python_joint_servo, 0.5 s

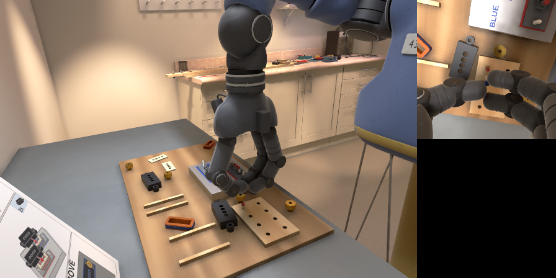R joints 115 24 -112 128 -67 11 1, 563 -28 64, 1 0 -100, -98 -20 -1, 0, tips 0 -11 158, 15 10 160, -15 7 159. Torso joints 608. Camera 749 333 319, -30 -89 -36, -94 34 -6
arm.servo_j([2.013, 0.412, -1.952, 2.237, -1.176, 0.192, 0.019])
arm.gripper.move(0.000)
arm.move_thumb(0.000, -0.011, 0.158)
arm.move_index(0.015, 0.010, 0.160)
arm.move_middle(-0.015, 0.007, 0.159)
torso.move(0.608)

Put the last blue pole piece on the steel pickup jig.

arm.servo_j([2.037, 0.598, -1.980, 2.267, -1.231, 0.201, 0.644])
arm.move_thumb(0.000, -0.010, 0.157)
arm.move_index(0.015, 0.007, 0.159)
arm.move_middle(-0.015, 0.008, 0.159)
